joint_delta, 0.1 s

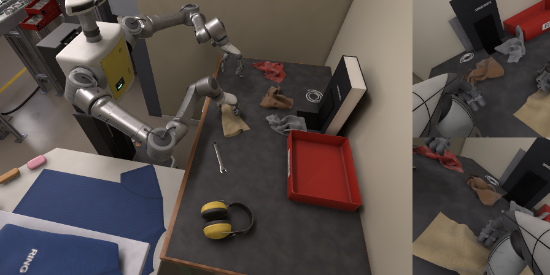R joints 67 34 -70 109 41 -74 72, 646 36 945, -3 8 -100, 94 33 0, 59, tips 12 13 134, 25 88 135, 7 88 135, -11 89 131. L joints 60 66 -49 125 60 -83 78, 626 226 1052, -7 -15 -99, -99 -9 9, 54, tips 13 -16 134, 25 -86 135, 7 -86 135, -11 -86 132. Torso joints 717. Base. Camera 727 -835 1820, -14 61 -78, 98 21 -1

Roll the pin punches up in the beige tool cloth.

R496500498499496503500500t500500500i500500500m500500500r500500500 L500500500500500500500501t500500500i500501500m500501500r500501500 B500500500
